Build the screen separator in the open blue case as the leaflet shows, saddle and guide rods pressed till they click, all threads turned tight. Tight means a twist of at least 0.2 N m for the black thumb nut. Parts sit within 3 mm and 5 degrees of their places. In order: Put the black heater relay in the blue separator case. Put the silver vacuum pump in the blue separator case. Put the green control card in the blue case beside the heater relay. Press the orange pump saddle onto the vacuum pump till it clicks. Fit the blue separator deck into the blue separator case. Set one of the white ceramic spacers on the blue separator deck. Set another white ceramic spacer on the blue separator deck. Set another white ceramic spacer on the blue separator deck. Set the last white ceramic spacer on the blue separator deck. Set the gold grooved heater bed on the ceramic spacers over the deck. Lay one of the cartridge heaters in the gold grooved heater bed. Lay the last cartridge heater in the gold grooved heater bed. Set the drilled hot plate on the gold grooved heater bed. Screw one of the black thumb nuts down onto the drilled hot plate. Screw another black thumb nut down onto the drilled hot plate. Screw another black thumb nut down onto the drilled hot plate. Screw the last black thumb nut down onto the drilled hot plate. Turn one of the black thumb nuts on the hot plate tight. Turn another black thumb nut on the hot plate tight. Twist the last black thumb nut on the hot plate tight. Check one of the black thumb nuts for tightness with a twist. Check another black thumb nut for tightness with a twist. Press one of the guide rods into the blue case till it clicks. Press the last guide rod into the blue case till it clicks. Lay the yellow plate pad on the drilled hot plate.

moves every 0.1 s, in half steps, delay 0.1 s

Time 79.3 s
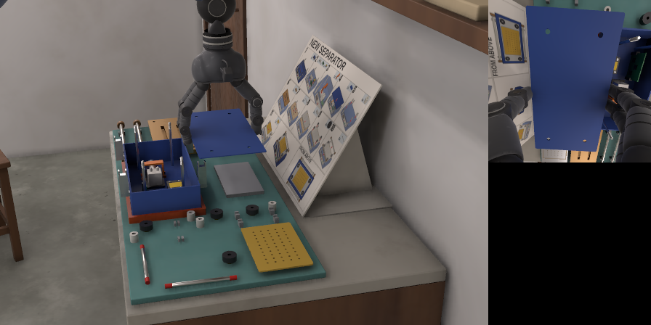C524 R487627582501600500402501478128t500424677i515574678m485574678e444505486

R395492479e488486460
R401496481e489490464
R410496484e491494470
R427498485e493496477
R444498489
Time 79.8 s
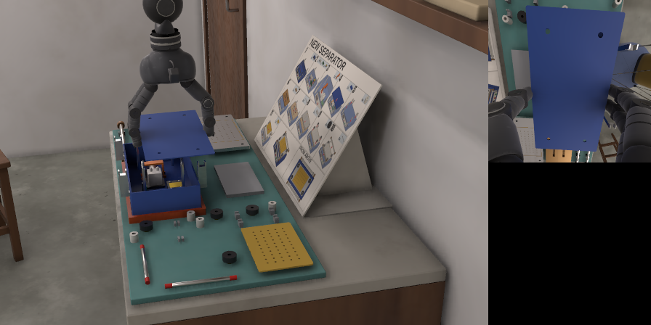C524 R462626576501600500402501478128t500424677i515574678m485574678e440500476

R466502495
R482506498
R491504501
hold
hold
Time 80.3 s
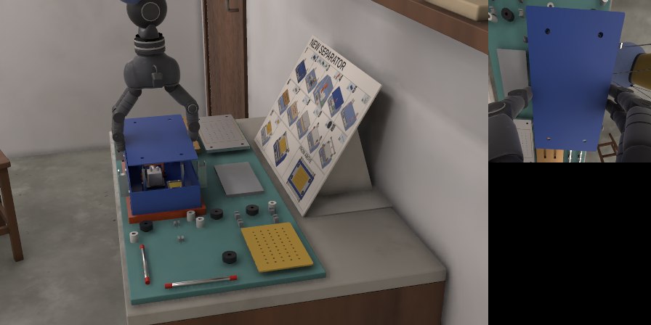C524 R456627575500600499402500478128t500424677i515574678m485574678e440500473

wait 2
R497498501501498498500
R497500501
R497500501
R497502501
R497504501
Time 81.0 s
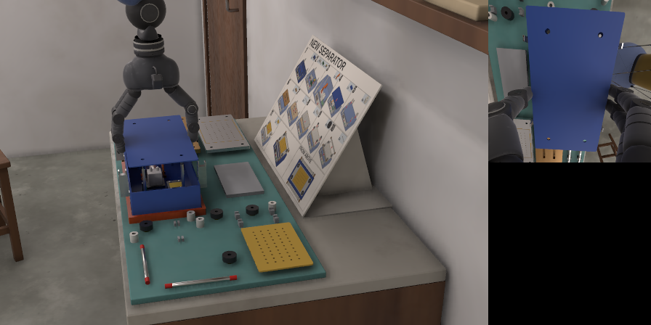C524 R456628575501600500403501477128t500424677i515574678m485574678e440500473

R497506501
R497506501
R497506501
R497506501
R497506501
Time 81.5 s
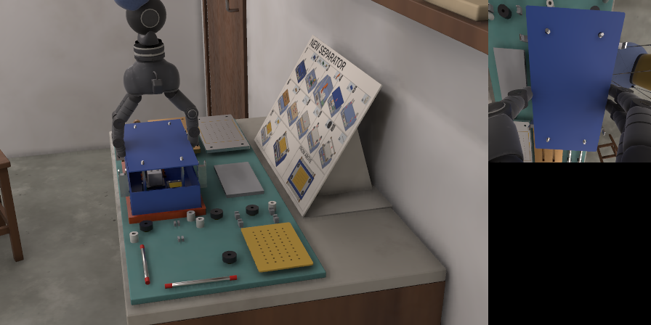C524 R456631575501600500403501477128t500424677i515575678m485574678e441502474

R497506501
R497506501
R497506501
R497494501
hold
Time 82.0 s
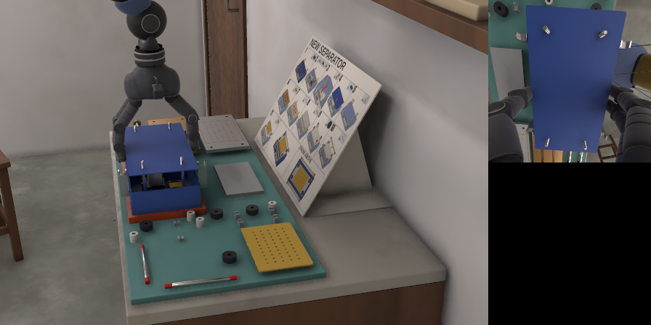C524 R456633575501600500403501478127t500424677i515574678m485574678e443503474

hold
hold
hold
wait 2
R497494501499500496500
R497494501501500492500
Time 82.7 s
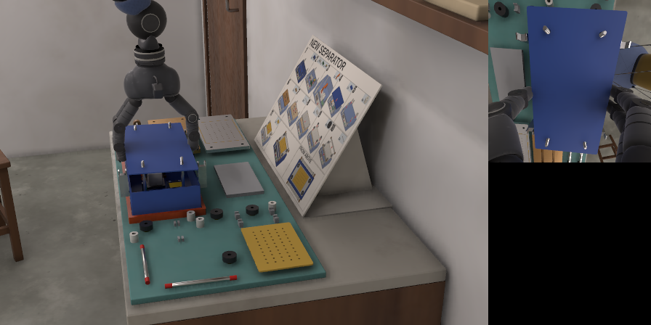C524 R456633575501600500403501478127t500424677i515574678m485573678e442503474

R497496503
R497498503499500497500
hold
R497498501
R498496499
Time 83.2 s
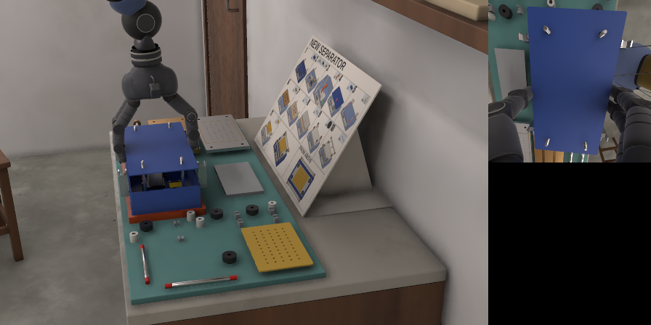C524 R456633575505600500403505478126t500425677i515574678m485573678e442502475

hold
hold
hold
R499496502
hold
R497496503
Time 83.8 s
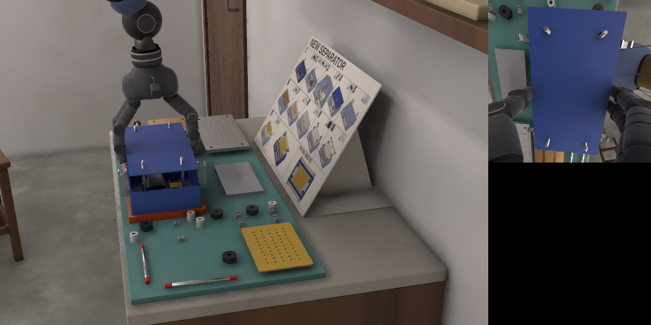C524 R456633575505600499403505478126t500425677i515574678m485573678e442502475

hold
R497498501
R497504501
R497508501
R497508501
R497506501
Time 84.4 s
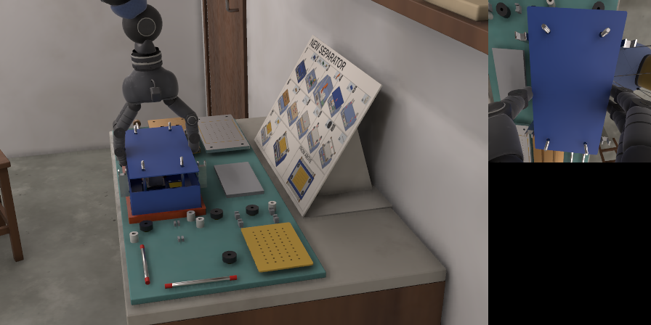C524 R456635575505600499403505478126t500425677i515574678m485573678e443503475

R497506501
R497508501
R497508501
R497508501
R497508501
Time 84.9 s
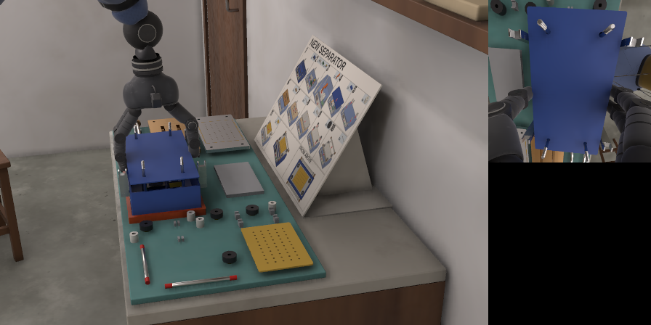C524 R456638575505600499403504478126t500425677i515574678m485573678e444505476

R497510501501500498500
R497494501501500498500
hold
hold
Rt500508501i500490501m500490501
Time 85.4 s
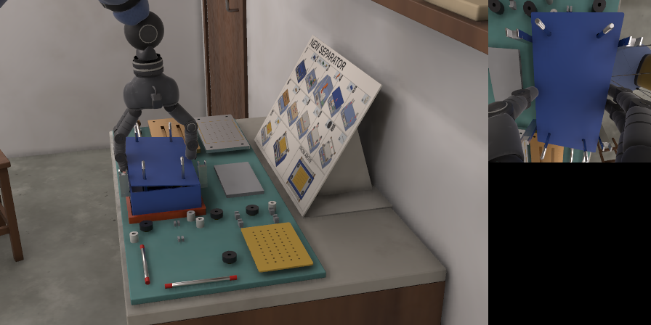C524 R456638575504600500403504478116t500434678i515572679m485572679e445506475

hold
Rt500503500i500491501m500491501
R503500503501500496500t500504500i500491501m500490501
R502498507505500491500t500505500i500490501
R500498513507498486500i500489501m500489501
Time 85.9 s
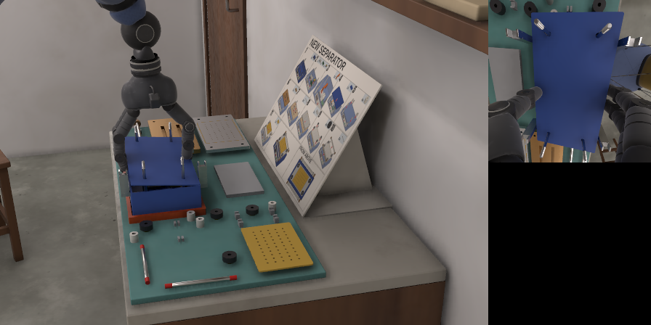C524 R455637575506600500403506477109t500439678i515571679m485571679e444505475

R499498515507498486500t500502500
R498500499499502504500t500488498i500497499m500498499
R501502496
hold
Rm500498500
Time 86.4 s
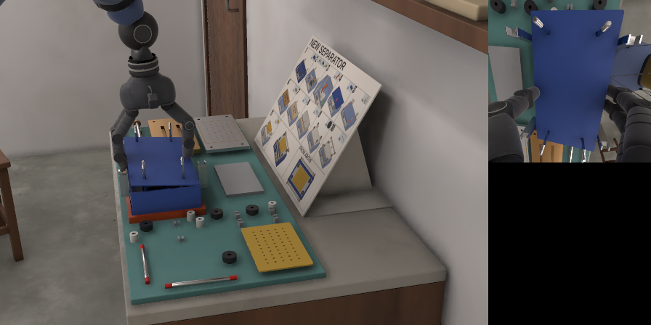C524 R455638575506600501403506477116t500432677i515571677m485571677e445506474

Rt500499500i500496501
Ri500496501m500496501
R499498502501500496500i500496501
R500496506503498492500i500496501m500496501
R499496510504498489500i500495501
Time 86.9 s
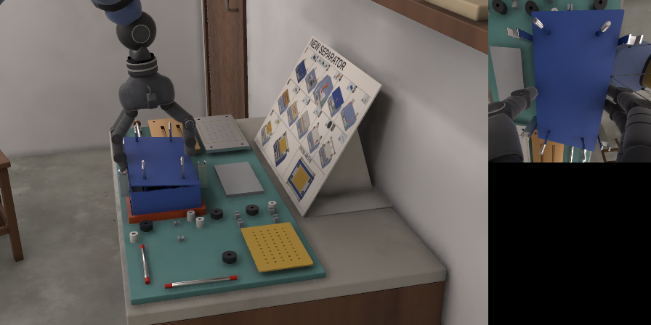C524 R455637575508600502403509478119t500430676i515571677m485571677e444505474

R499498515507498486500m500495501
R497498501500500500500i500493501
Ri500492502m500493502
R503502499i500492501
Rm500494501
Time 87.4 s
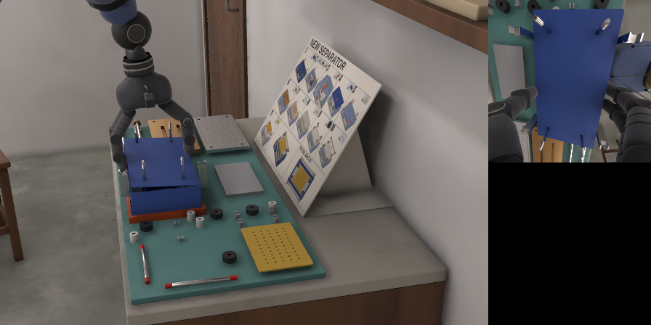C524 R455637576510599503403511476118t500430676i515571678m485570678e444505474

Ri500492502m500493501
Ri500492502
Ri500491502m500493501
R501498504501500496500
R501496509503498492500i500491501
R500496513506498489500m500492501
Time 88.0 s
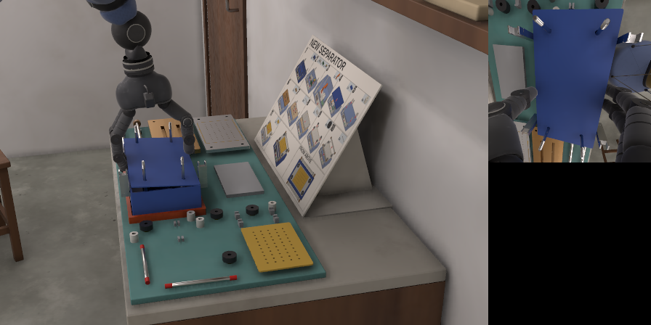C524 R455637576511599503403511477118t500430676i515570678m485570678e444505474

R499496515506498489500i500490501
R499498515506498489500
R502502513i500489501
R500498500499500502500
Ri500488501
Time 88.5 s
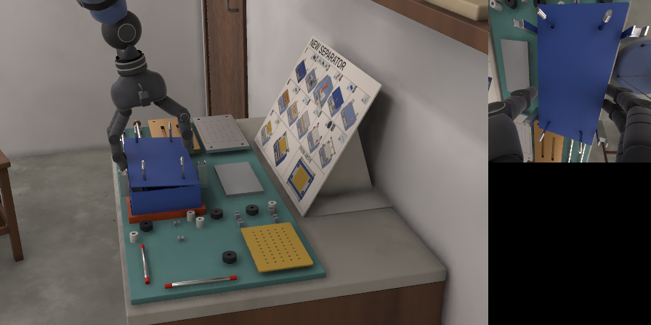C524 R454636578517598507405518474118t500430676i515571678m485570678e443504474

Ri500489501m500492500
R499498502
hold
Rm500494500
R503498503501500496500m500495500
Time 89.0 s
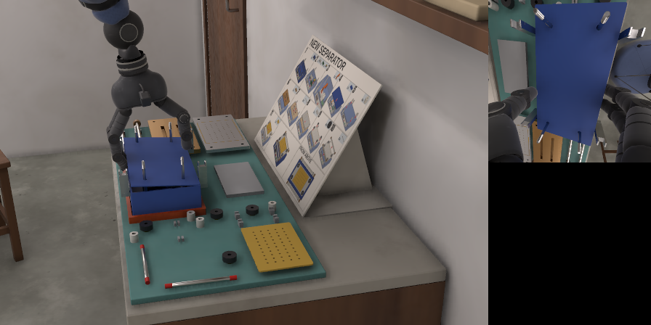C524 R454636577515599506405516474115t500430676i515568678m485567678e443504474

R500496506502498494500m500496501
R499494510505498491500
R496494511506496489500m500496501
R495494513506496487500i500491502
R496498511m500497501
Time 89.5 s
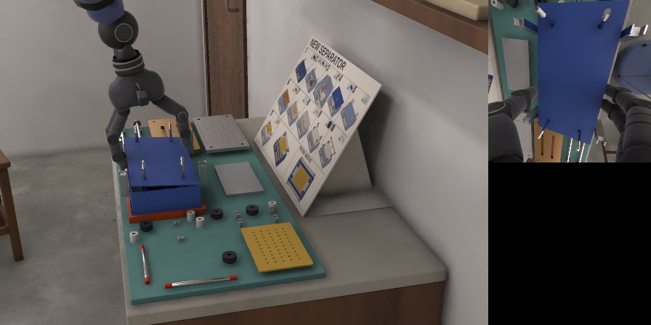C524 R453635578519598508406520473115t500430677i515568678m485567678e443503474

R498502506i500492502
R501504503501500496500m500498500
R504502501
R497498501500500500500m500499500
hold
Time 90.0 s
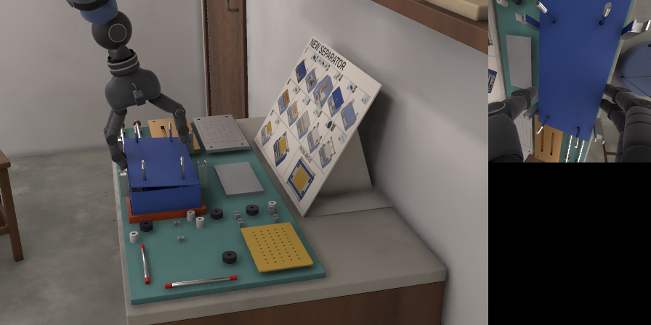C524 R453635579521597509407523472116t500430677i515569678m485567678e442503474

hold
Rm500501500
Ri500494501m500502500
Ri500494500
Rt500498500i500497500m500504499
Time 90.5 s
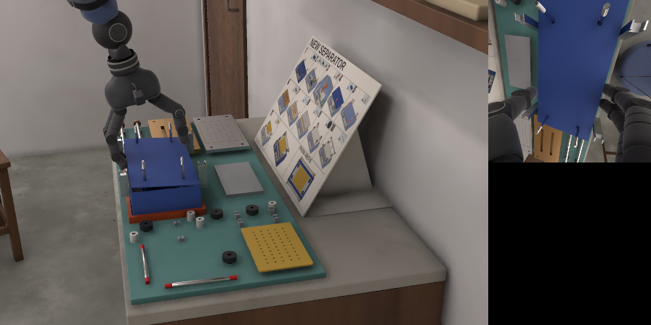C524 R452635579521597509407522472115t500430677i515567679m485567678e442503474

R494494500500498500500i500498500
R488490498497498501500t500497500i500498501m500503500
R490492499t500496500i500502501m500504500
R494498500t500499500i500504500m500501500
R496502501t500494500i500510499m500506500
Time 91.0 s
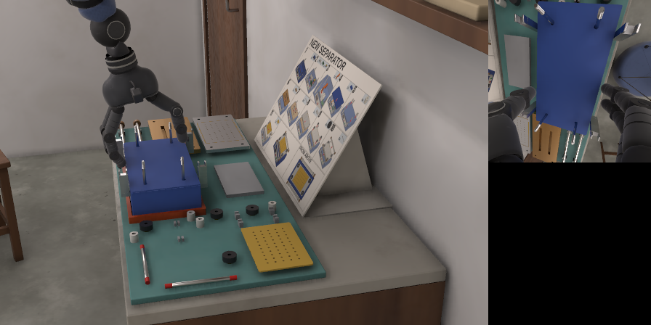C524 R451634579520598508407522471122t500426677i515568679m485572678e442502474

R496502501t500499500i500506499m500502500
Rt500494500i500509499m500507500
R497500501m500504500
R497500501
hold
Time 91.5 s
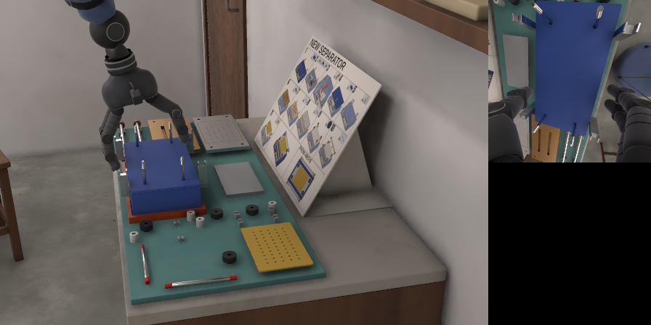C524 R451635578520598508407522471136t500420677i515578678m485579678e442502474

hold
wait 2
R497480501
R496462499500498500500t500505500i500496500m500496500
R497454484t500513500i500488500m500488500
R497460467497496503500i500488500m500488500e480484455
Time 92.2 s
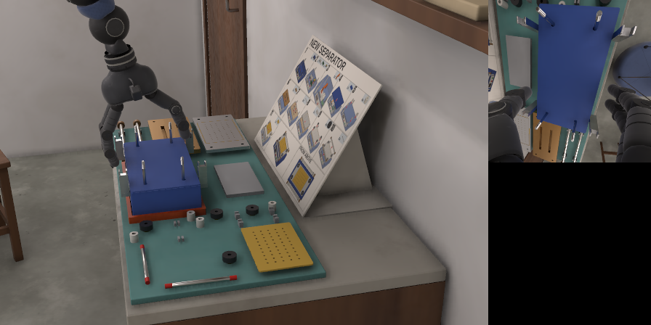C524 R451631578520598509407522471136t500420677i515578678m485579678e441501472

R500468451496496505500t500509500i500488500m500488500e481488445
R501480443496496507500t500505500i500488500m500488500e485498438
R499492441496494507500i500488500m500488500e490506437
R497500440496494505500t500505500i500488500m500488500
R497508442496494505500t500507500i500488500m500488500
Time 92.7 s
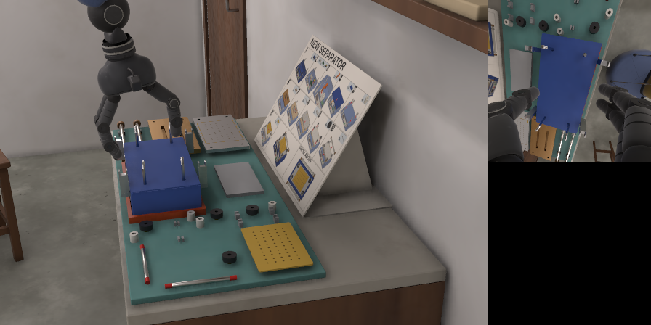C524 R451625565515599507407517466104t500434677i515560678m485560678e436499458

R498514444496496505500t500509500i500488500m500488500
R499518447496496505500t500509500i500488500m500488500
R497520446496494505500t500509500i500488500m500488500e496516456
R497522448494494504500t500509500i500488500m500488500
R501526443494496504500t500511500i500488500m500488501
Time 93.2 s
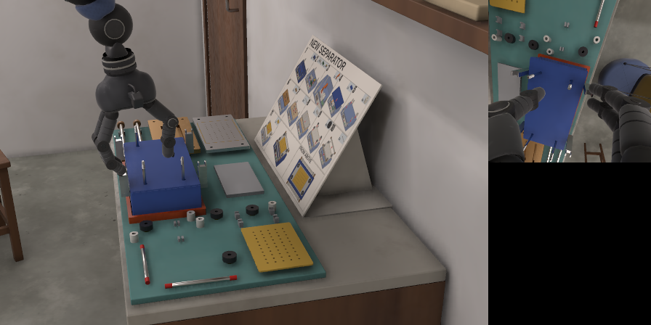C524 R450629551510599506409512461075t500445677i515542678m485542678e434503444

R508534429492494504500t500512500i500488500m500489501
R513544420493490502500t500512500i500488500m500491502
R503502497500498500500t500505500i500502500m500508503 B500500500
Rt500501500i500511500m500512503
R501504498498496495500m500515502
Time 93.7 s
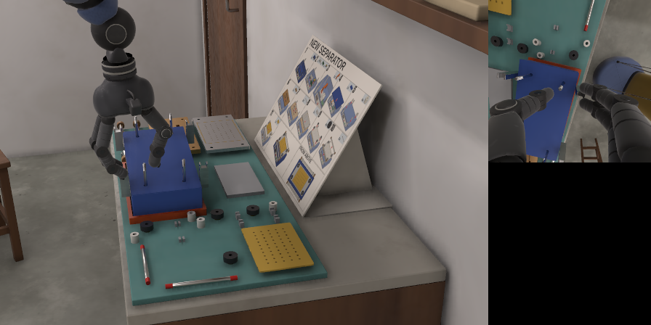C524 R448629547504600507407506464045t500460677i515527678m485529677e434506438

Rm500515502
R498500487m500515502
Rm500516502
R500498494m500513501
R497486508m500498500
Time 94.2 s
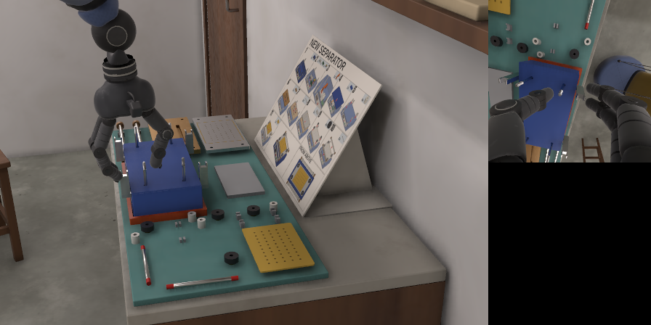C524 R449630546505600507407507463060t500459677i515539678m485544679e434506437

R497472509m500493499
R497466503m500492499
R498468495t500501500i500499500m500498499e482486485
R498486480497498501500t500510500i500491500m500493500
R500510468497494501500t500512500i500488500m500488500
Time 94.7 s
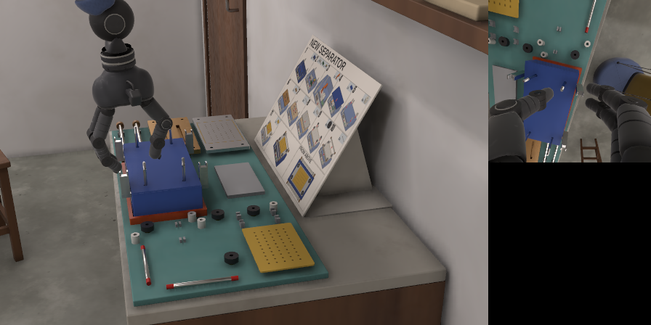C524 R449624546506600506408507462058t500459677i515539678m485541678e431503438

R502530456496494501500t500512500i500488500
R504540451495494502500t500513500i500488500m500488500
R503542448495494502500t500507500i500489500m500488500e505526468
R501542448495492502500t500506500i500495500m500489500e502524469
R501542448494492500500t500504500i500495500m500494500
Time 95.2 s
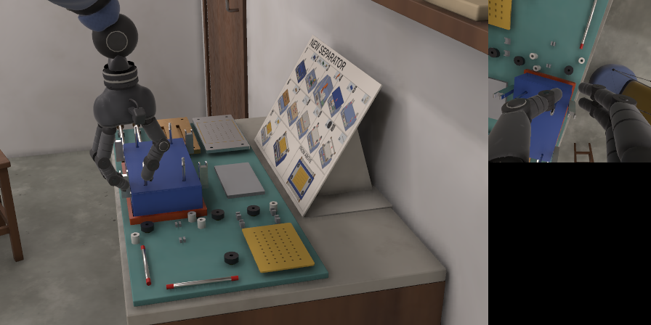C524 R450632534503600503410504457026t500476677i515523678m485526678e431507430

R501542448494494500500t500502500i500499500m500499500
R502542450496494501500t500507498i500494499m500497499
R503540454495494502500t500502500i500499500m500499500
R502536471t500501500i500499500m500498500e507522486
R498528489t500498501
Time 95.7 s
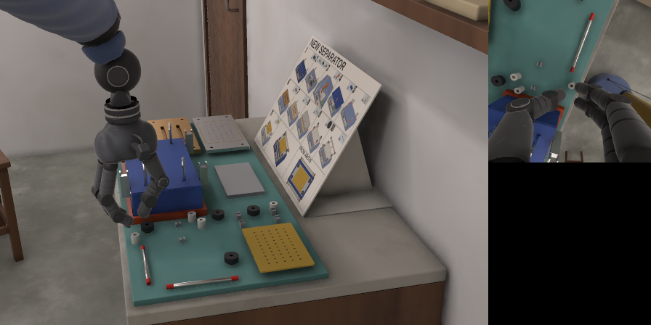C524 R451643521502600499413501451013t500483676i515517678m485519678e432514423

R496516499
hold
hold
R499498502
hold
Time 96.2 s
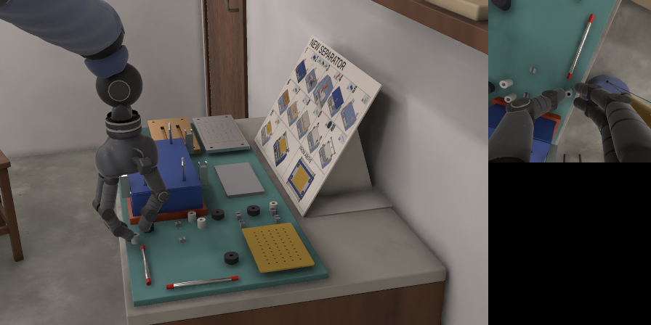C524 R451648519501600498413501451015t500481677i515518678m485518678e433516423

hold
R499498502
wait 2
R497498503
R496506507502502501500
R495516513501504503500
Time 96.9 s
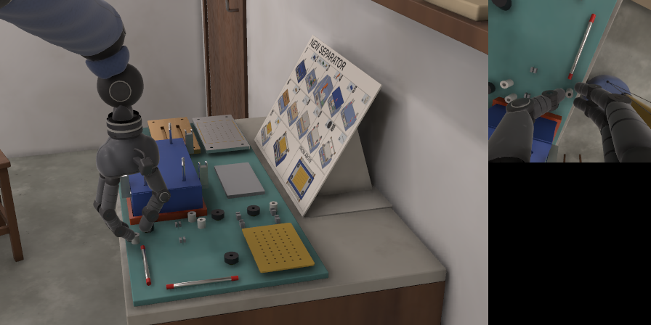C524 R451648519501600499413501451015t500481677i515518678m485518678e434516423

R497520509
R498518506
R497510503
hold
hold
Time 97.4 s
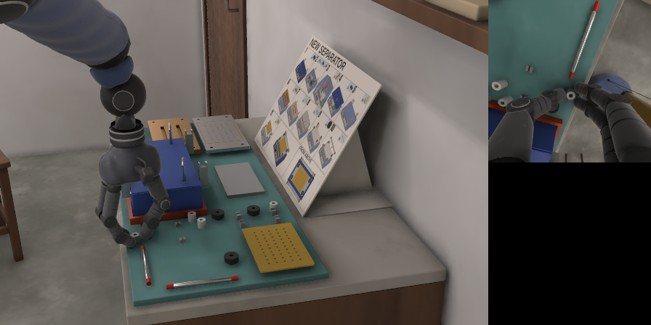C524 R451653521500600499412500452014t500481677i515518678m485518678e437519424

Rt500504500i500496500m500496500
Rt500505500i500495500m500495500
Rt500506500i500495500m500495500
Rt500506500i500495500m500495500
R496500501500500500500t500506499i500495500m500495500
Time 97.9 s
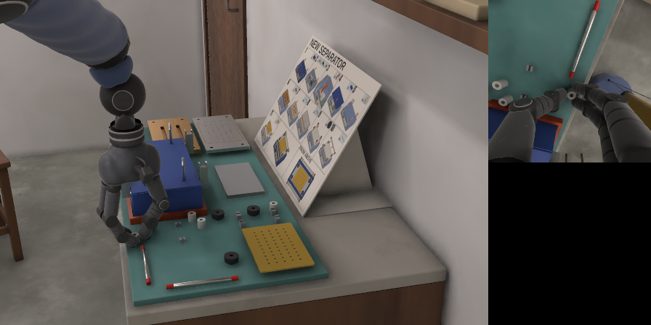C524 R451652521501600499412500452007t500484677i515513678m485514678e437519424

Rt500507499i500495500m500495500
Rt500503499i500498500m500497500
R497500501t500505498i500497499m500498499
Rt500507497i500496498m500496498
hold
Rt500508497i500495498m500496498
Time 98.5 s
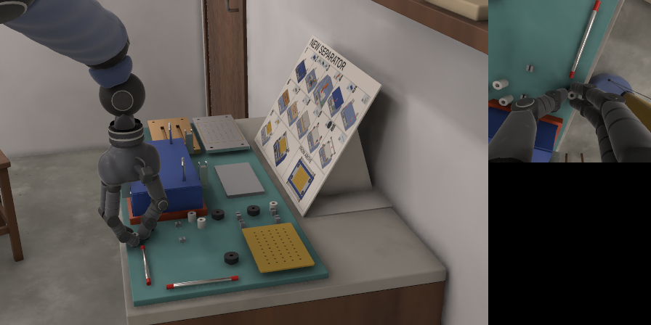C524 R451652521501600499412500452002t500486677i515511679m485510678e437519424

hold
hold
R497480501
R496460505500498500500e481480493
R495436521500490500500e478462507
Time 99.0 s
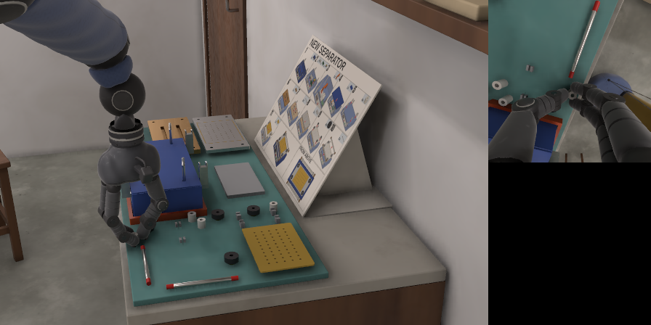C524 R451651521500600499412500452000t500487677i515511679m485510678e436519424

R492422542498482499500e483452526
R492410559498474499500e483446543
R490408571497468501500e484444554
R490414583497462501500e490444566
R487428593497458501500e496450579
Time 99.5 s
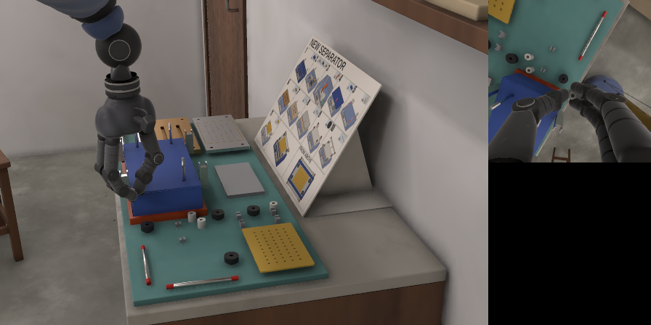C524 R449632532501600498422500437000t500488677i515511679m485510678e431505433

R486448601497454501500e503458590
R484466607499452502500e508468598
R485482611499450502500e515478603
R485494611499450502500e518486608
R485502611499450502500e515490611
